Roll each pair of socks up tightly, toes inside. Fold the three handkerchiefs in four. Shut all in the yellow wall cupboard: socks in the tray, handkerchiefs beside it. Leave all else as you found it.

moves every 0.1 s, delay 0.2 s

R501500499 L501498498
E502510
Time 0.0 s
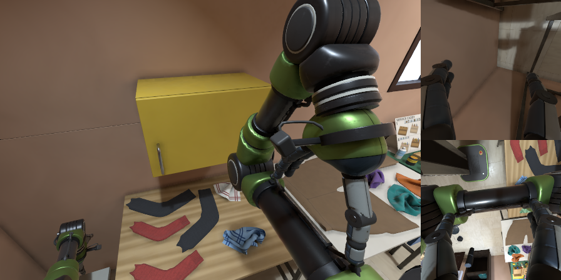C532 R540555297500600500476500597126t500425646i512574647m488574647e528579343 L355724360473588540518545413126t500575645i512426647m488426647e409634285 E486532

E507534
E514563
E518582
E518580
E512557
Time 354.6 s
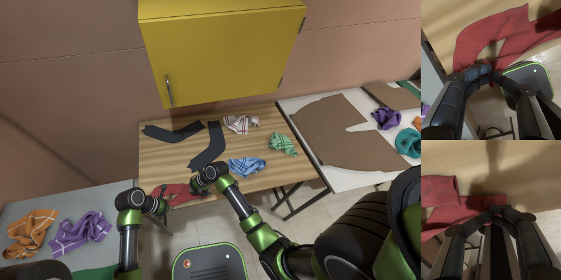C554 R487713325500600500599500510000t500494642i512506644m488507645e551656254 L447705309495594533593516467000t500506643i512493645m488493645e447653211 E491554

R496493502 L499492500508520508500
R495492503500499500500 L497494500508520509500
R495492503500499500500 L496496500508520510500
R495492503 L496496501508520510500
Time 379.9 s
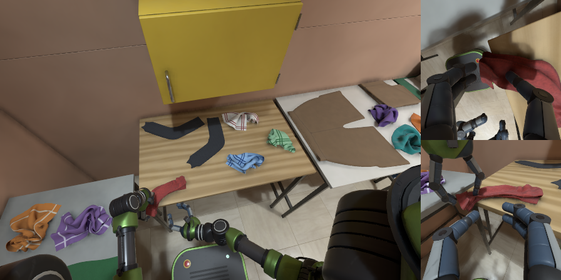C555 R460715304430529566569500573039t500471646i512528647m488528647e572654239 L428718307497600491523510597050t500535645i512467646m488467647e450654213 E491554

R497500521 L497501520 B484500500
R497500520 L497501520 B484500500
R497500520 L497501520 B484500500
R498499519 L497500519 B484500500
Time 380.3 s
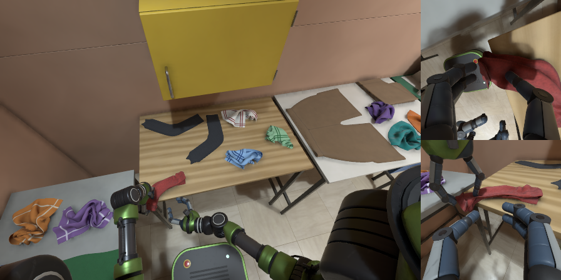C555 R459716310431529566569500572039t500471646i512528647m488528647e567656239 L427719314497600491524510597050t500534645i512467646m488467647e448656219 E491554

R498500517 L498501517 B485500500
R498499516 L498500516 B487500500
R498500514 L498501514 B489500500
R498500513 L498501513 B490500500
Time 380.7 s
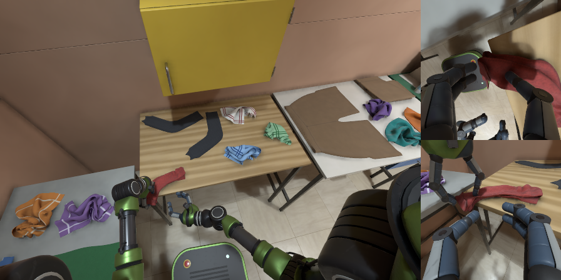C555 R458715315429529565568500574039t500471646i512528647m488528647e564656241 L426718318498600491522510597050t500534645i512467646m488467647e447657223 E491554

R498500511 L498501510 B492500500
R499499508 L499500508t500501501 B494500500
L499500505
R500500503 Lt500502501 B498500500
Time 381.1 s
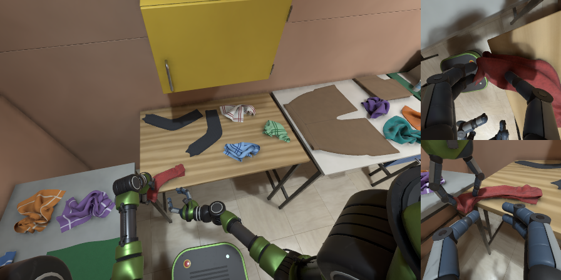C554 R457713323430529565568500573039t500471646i512528647m488528647e560654245 L425716326498600491523510597049t500533645i512467646m488467647e444654231 E491554

L500501501
hold
hold
L500499499500500500500t500503500
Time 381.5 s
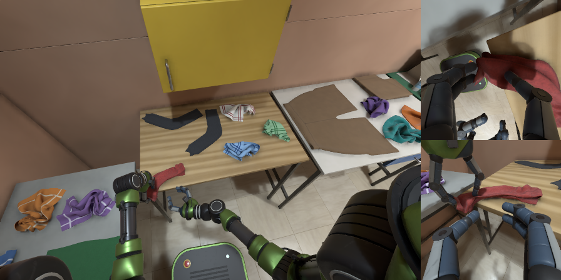C554 R456713324430529565568500573039t500471646i512528647m488528647e559654246 L425716328498600491523510597049t500533646i512467646m488467647e444654232 E491554

L500500498501500500500t500506500i500497500m500497500
L500500497504499499500t500507500
L500501495506499499500t500509500i500495500m500495500
L499501494507499498500
L499502494508499498500t500509500i500494500m500494500
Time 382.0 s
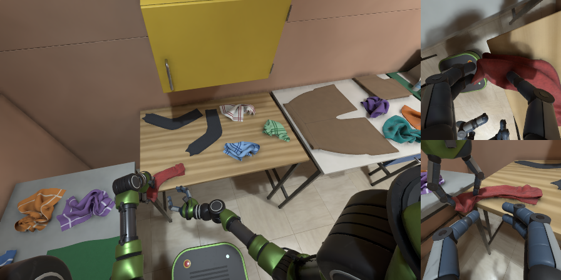C554 R456713324430529565568500573039t500471646i512528647m488528647e559654246 L425716327498600493523507597055t500537646i512465646m488465646e444654231 E491554

L499502493508499498500
L500503494510499498500m500497500
L500505495513499497500
L500506497516500497500i500497500m500498500
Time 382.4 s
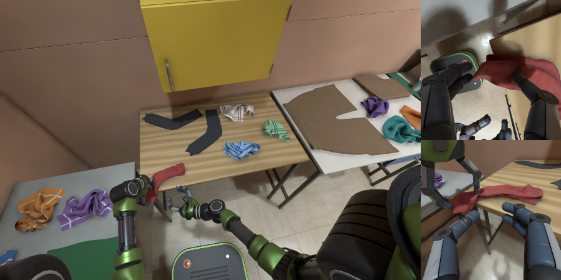C554 R456713324430529565568500573039t500471646i512528647m488528647e559654246 L424716326500600502522498598070t500546646i512460646m488459647e446654226 E491554

L500507497518500496500t500498500
L500507497518500496500t500497500m500498500
L500508497519500496500
L500508497519499496500t500501500i500498500m500497500
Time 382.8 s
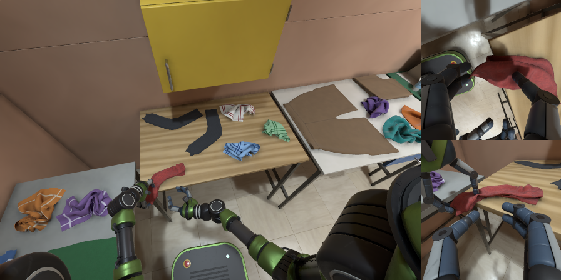C554 R456713324430529565568500573039t500471646i512528647m488528647e559654246 L424718325505598519521480596072t500546646i512457646m488458647e450653220 E491554

L500508498519499497500t500501500
L500508497519499496500
L500508498519500496500
L500507498518500496500t500499500i500501500m500501500
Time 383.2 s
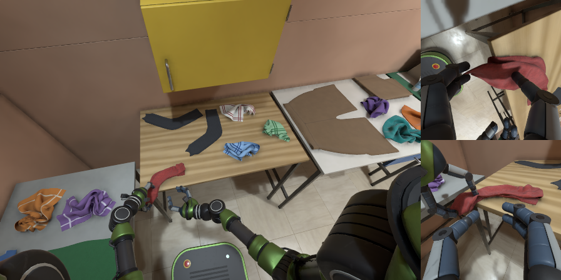C554 R456713324430529565568500573039t500471646i512528647m488528647e559654246 L425721325509592539519460589073t500546646i512456646m488455647e454651215 E491554

L500505501516500497500t500497500i500502500m500502500
L500503503514500498500t500494500i500505500m500505500
L500502504513500498500t500490499i500508500m500507500
L501501504512500498500t500490499i500508500m500508500
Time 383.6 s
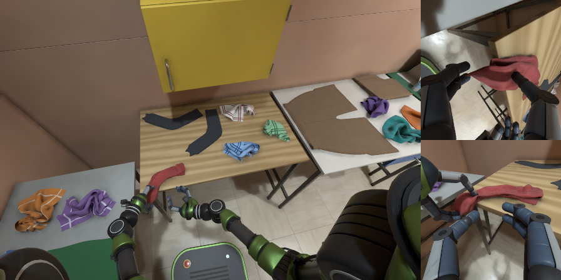C554 R456713324430529565568500573039t500471646i512528647m488528647e559654246 L425723325513582556517442580072t500545646i512457646m488456647e457651215 E491554

L501501504512500498500t500490499i500508500m500508500
L501502503512500497500t500491499i500508499m500508499
L501502503512500497500m500507499
L501502503512500497500t500492499i500506499m500506499
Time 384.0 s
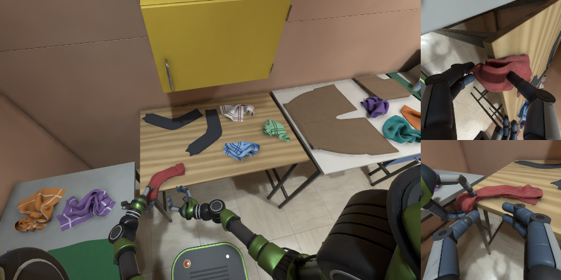C554 R456713324430529565568500573039t500471646i512528647m488528647e559654246 L425723327514573567516431571053t500535645i512465646m488465647e457651216 E491554

L501502504511500498500t500494500
L501501504t500494500i500504500m500504500
L501499503499500500500t500496500m500502500
L501497502491500502500t500494499i500504500m500504500
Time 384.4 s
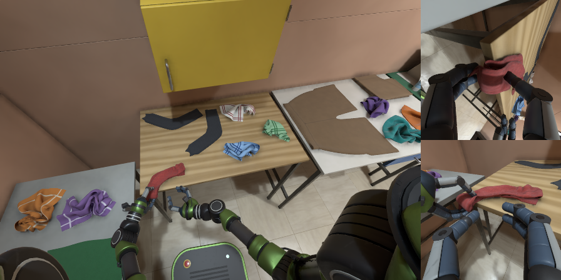C554 R456713324430529565568500573039t500471646i512528647m488528647e559654246 L425723329517562576513422561042t500530644i512472645m488471645e456652219 E491554

L501495501486500503500t500496499i500502500m500502500
L501494501484500503500t500493499i500504500m500504500
L501494501483500503500
L501493501483500504500t500493500i500504500m500504500
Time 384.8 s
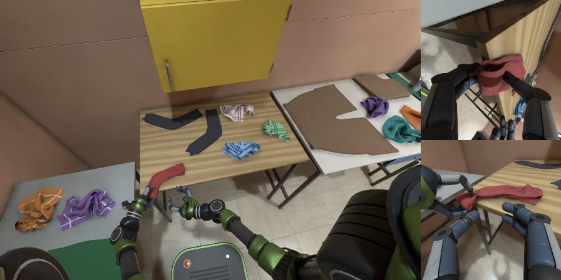C554 R456713324430529566568500573039t500471646i512528647m488528647e559654246 L425722329515569571515427567036t500528644i512475645m488475645e456652218 E491554

L500493500483500504500t500493499i500504499m500504499
L500493500483500504500t500493499i500504500m500504500
L500493501483499504500t500494499i500504500m500504500
L500493502483500504500i500502500
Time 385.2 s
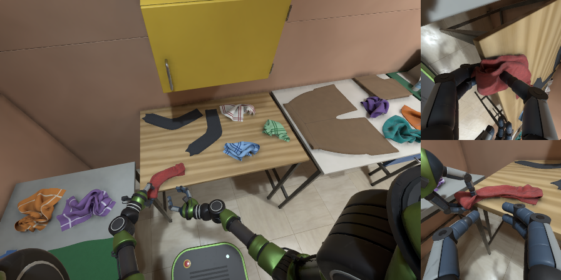C554 R456713324430529565568500573039t500471646i512528647m488528647e559654246 L425721329513581557518442579026t500523644i512479645m488479645e456651216 E491554

L500494502481500504500t500498500i500501500m500501500
L500494502480500505500
L500493502478499505500t500501501i500499501m500499501
L500494502478499505500
